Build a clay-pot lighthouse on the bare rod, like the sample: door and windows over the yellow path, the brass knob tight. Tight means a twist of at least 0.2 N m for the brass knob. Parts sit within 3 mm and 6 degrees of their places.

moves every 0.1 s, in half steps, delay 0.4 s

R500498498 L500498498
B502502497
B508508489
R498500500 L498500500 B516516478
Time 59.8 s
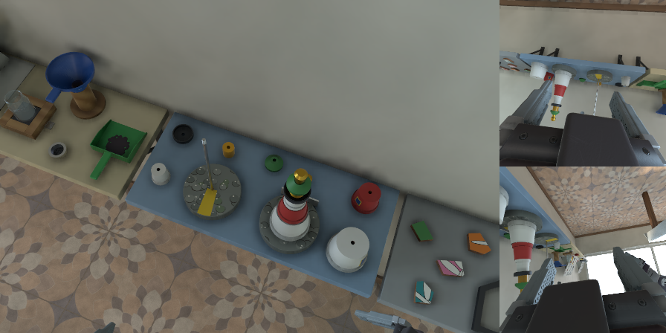C563 R546718273429563531461502408094e585612252 L445727273543565562417502555094e423620233

B525523467
B533530458
B539535450
B544539443
B549543437
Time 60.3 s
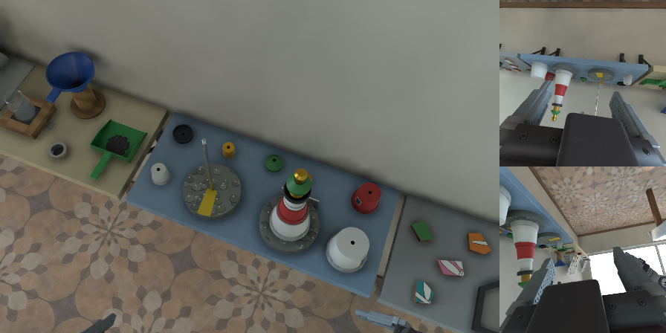C563 R545718274430563535457502410094e583612252 L444726278546565561419502559094e420620239

B551545434
B552545433
B550544436
B548543438
B543539444
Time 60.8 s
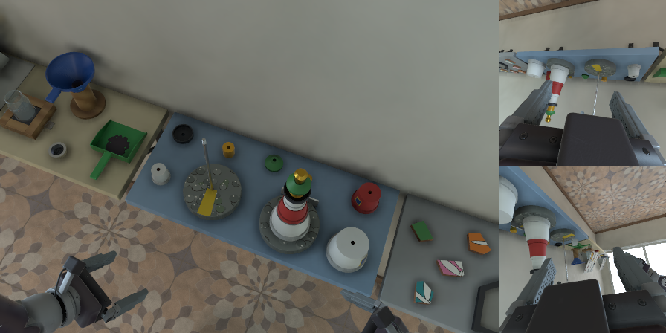C563 R537718285439563548439502420094e571612255 L439727309557565550433502574094e409620272

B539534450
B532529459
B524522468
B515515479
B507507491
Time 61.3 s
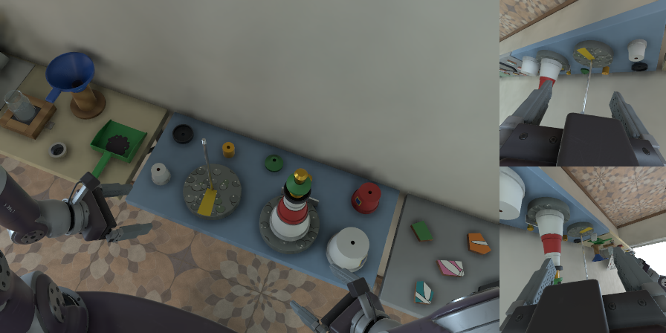C563 R531718299451563560423502436094e558612261 L441727344567565536451503587094e403620315

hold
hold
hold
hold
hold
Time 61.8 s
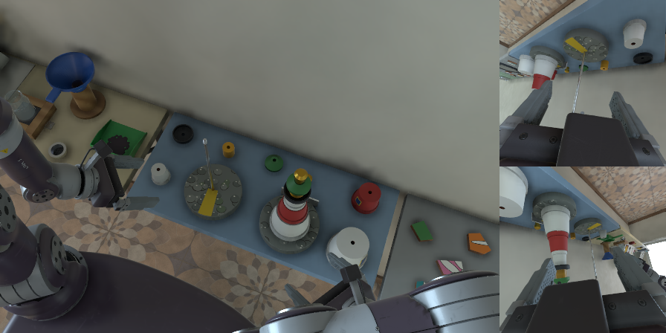C563 R530718304456563564418502442094e552612265 L444727357570565530458503591094e404620334

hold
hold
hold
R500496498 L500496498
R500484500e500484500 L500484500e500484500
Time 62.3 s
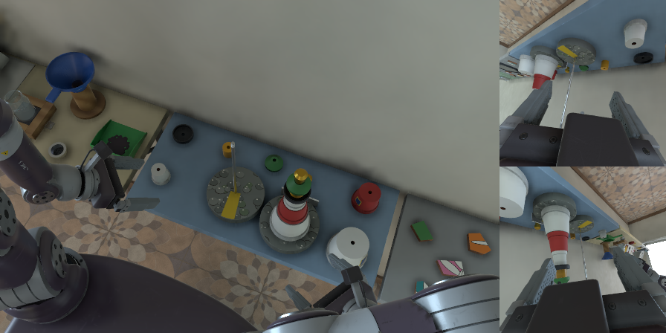C563 R530718303456563564418502442094e553612265 L444727356570565530458502591094e404620334

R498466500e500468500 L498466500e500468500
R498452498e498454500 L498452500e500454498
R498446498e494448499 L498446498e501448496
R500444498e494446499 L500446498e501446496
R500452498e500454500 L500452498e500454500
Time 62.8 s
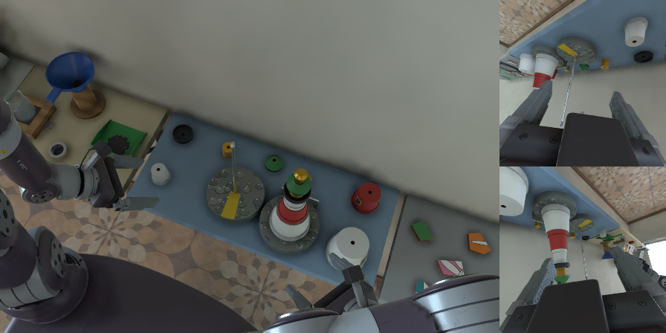C563 R530715303456563564418502442094e552611265 L444724356570565530458502591094e404619334

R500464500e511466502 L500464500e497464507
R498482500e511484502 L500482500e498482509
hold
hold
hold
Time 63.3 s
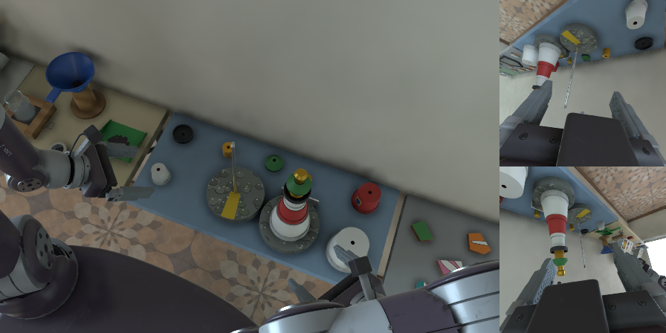C563 R530702303456563564418502442094e551598265 L444711356570565530458502591094e405606333

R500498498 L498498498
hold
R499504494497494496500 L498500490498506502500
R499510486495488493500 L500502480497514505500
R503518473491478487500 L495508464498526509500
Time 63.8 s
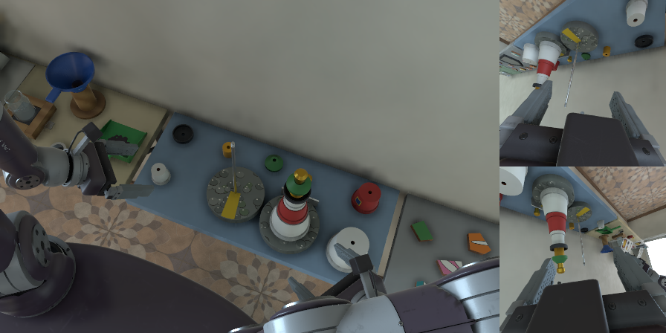C563 R530701303456563564418502442094e552596265 L444710356570565530458502591094e404604334

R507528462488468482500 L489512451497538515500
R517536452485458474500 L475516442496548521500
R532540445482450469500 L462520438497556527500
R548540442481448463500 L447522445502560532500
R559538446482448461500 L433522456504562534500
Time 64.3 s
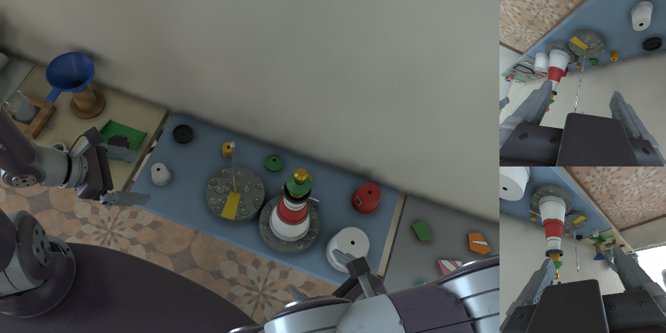C563 R530704299453569556426504433094e553596266 L443711350570569520471502596094e404603334

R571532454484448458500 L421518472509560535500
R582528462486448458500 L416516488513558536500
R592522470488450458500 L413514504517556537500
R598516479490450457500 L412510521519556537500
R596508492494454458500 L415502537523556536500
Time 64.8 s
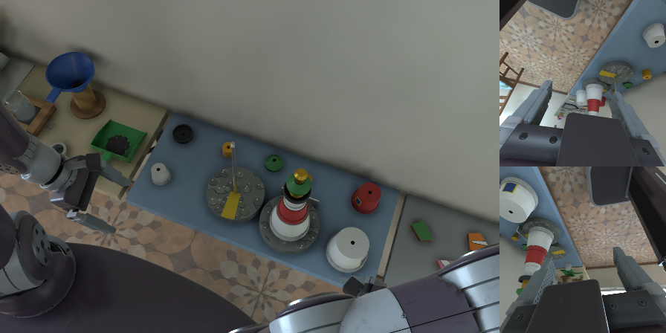C563 R542714286460588525464510407094e553595268 L431717337551585489521500598094e403599336

R584502500495460462500 L420498550527556534500
R564498504496470470500 L428492563530556531500
R544496506498480480500 L437486573534554528500
R523498502499484486500 L450478581535554524500
R508500498498482490500 L465472584537556521500
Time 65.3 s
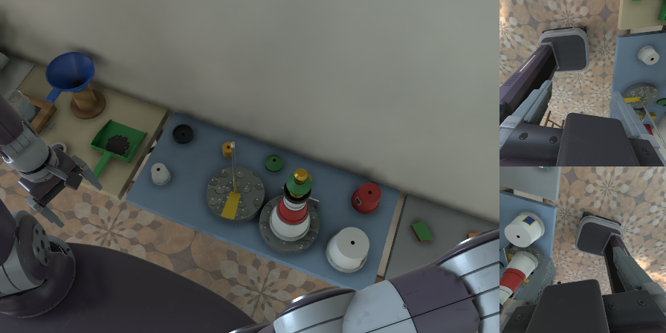C563 R565719280488599506510507401094e554595271 L409719342515598489566498575094e403594337

R502502498498474488500 L480468587536558518500
R498502500499464484500 L494462585535556514500
R495500507501460482500e474502503 L504462573532550510500e502490491
R494498513503460483500 L513464557525542505500e499486496
R493498516504462487500 L517468548521538504500
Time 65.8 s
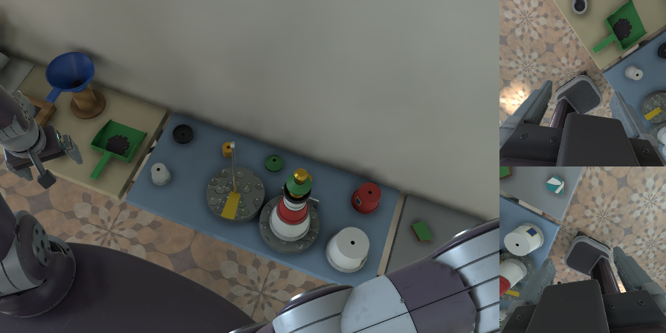C563 R574719281503600503530502405094e553595273 L395713362494598518594500533094e403590336

R488496523508458486500 L523466546523542502500
R480496532512454488500 L535464542522546500500
R473496542514452489500 L544462536522548500500
R471496538515458491500e491500504 L541468525518544499500
R468494533515464493500e496500503 L535472514512538498500
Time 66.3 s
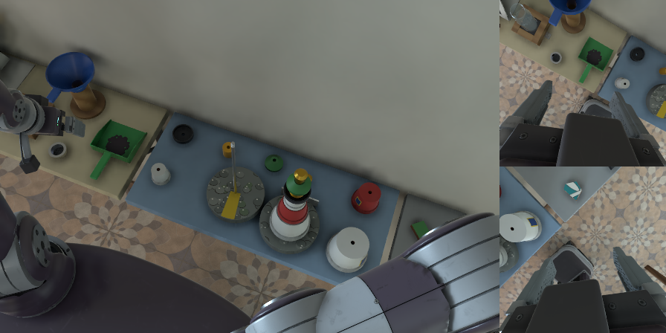C563 R573719284516599507562495422094e547596274 L398704379500591542600504491094e404586334

R466492533515466495500e492500500 L534476506510536498500
R462490536515466495500e484502499 L539474503512540498500
R453488540518464497500e341542435 L553470492509552496500e499498496
R452486538518464499500e371528445 L561464478507562495500e501488484
R455490523513468495500e436514474 L558470460503568495500e502492479
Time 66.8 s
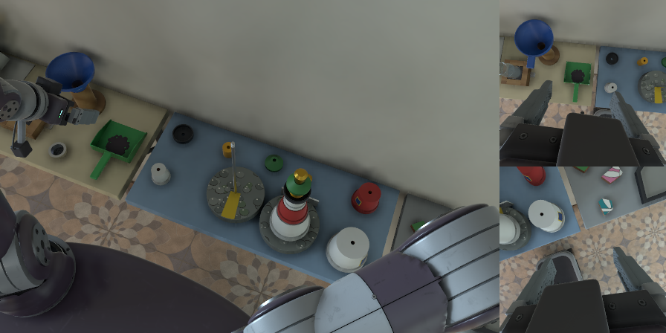C563 R566718294518595525587497450094e546595275 L408696386518584551589508455094e404583333

R468492512510480498500e460512481 L548472442500570498500e500496490
R491496506e475508488 L542478431494570501500e503488485
R502500502 L528484425488564502500
L512490424485554505500
L500492435487544505500
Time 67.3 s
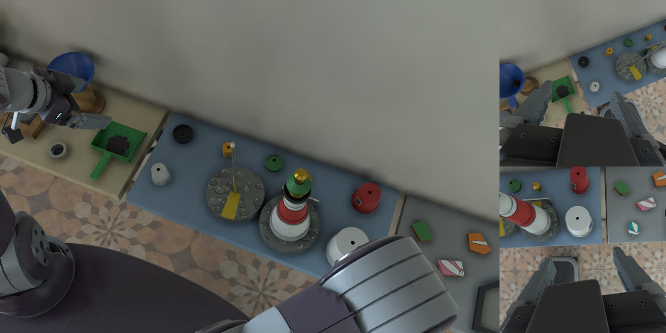C563 R554715303511590542597499476094e529598269 L422688381545580540555511417094e405580329

L493494452489532504500
L492496471493518503500
L495498487496508503500
hold
hold
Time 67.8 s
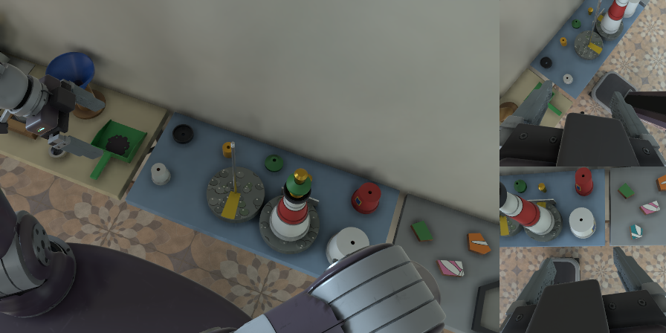C563 R554715304510589544598500478094e526599268 L427685363553584507508503400094e406578325

hold
hold
hold
R498496500
hold
hold
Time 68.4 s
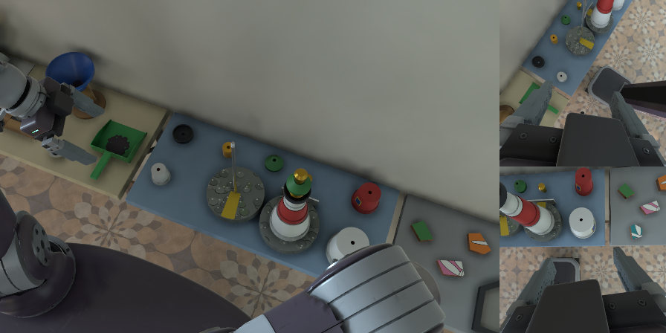C563 R554715304510589544598500478094e526599268 L426685361552585501502500400094e406577325

hold
R505510505504492499500 L522498496500498492500
R509522515506484499500e537522513 L546496493501498482500
R513534524510476498500e559534521 L568496491501498473500e502506510
R516540532512470498500 L575494490500498469500
R519544533514466499500 L568494491501498473500
R519544533514466499500 L549494493502498479500
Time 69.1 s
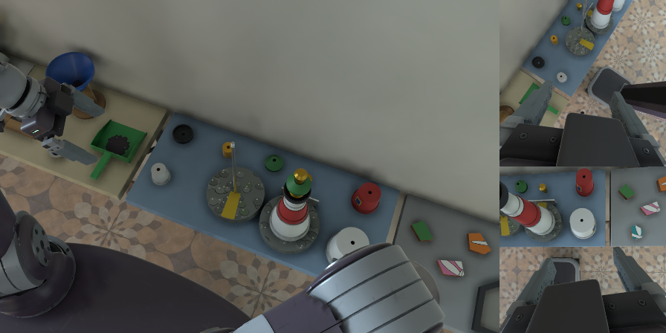C563 R554715305510589545598500480094e527599268 L427685361554584502503500400094e406577325

R517544533515466501500 L526496495502498487500
R517544533515466501500
R516546532515466501500
R516544532513466502500
R516542530513468504500 Le499506496
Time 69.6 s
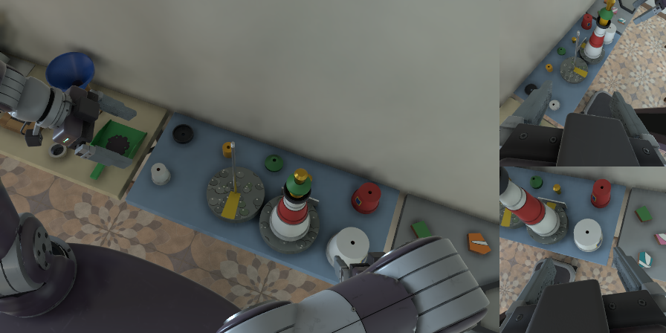C563 R558726313496584554600500507094e543612274 L444684359571571503504500400094e408580329

R513538526513472504500
R510532520509478502500
R507522515506484501500
R503510507504490501500
hold
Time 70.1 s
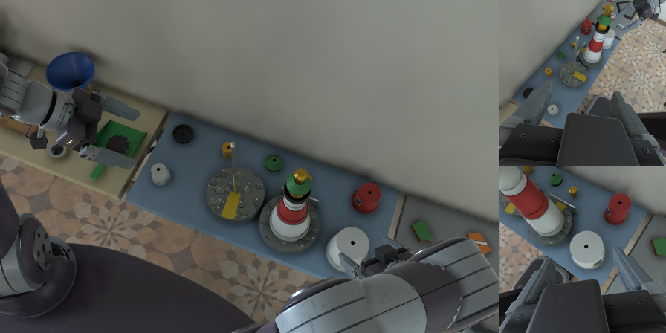C563 R562738321478577559594500535094e557629279 L445684359572569504505500400094e408581330

hold
hold
hold
hold
R499498496 L497498496
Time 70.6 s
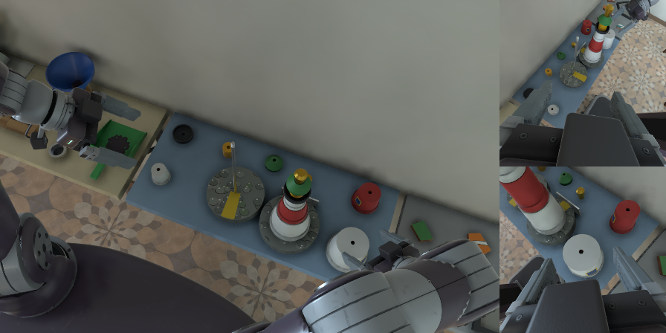C563 R564744326466573559587500550094e562638281 L445684359572569504505500400094e408581330

hold
R497498496
Le501506496
hold
R498500500
R489512508
